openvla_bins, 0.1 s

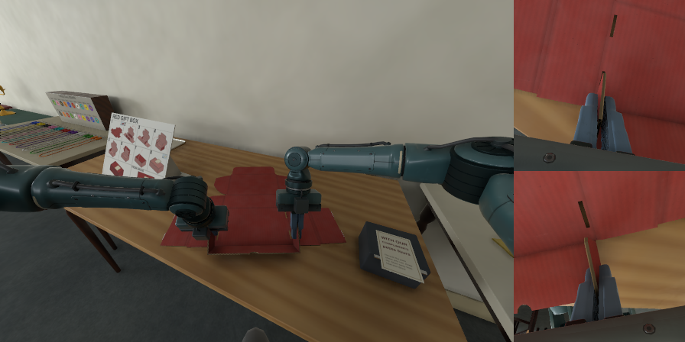R 109 173 480, 0 99 17, 100 0 2, 2. L -125 169 488, 0 58 81, 100 -1 1, 7. Base. Camera 1243, 0 -85 -53

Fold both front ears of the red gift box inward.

128 128 128 128 128 128 6 128 128 128 128 128 128 8 128 128 128
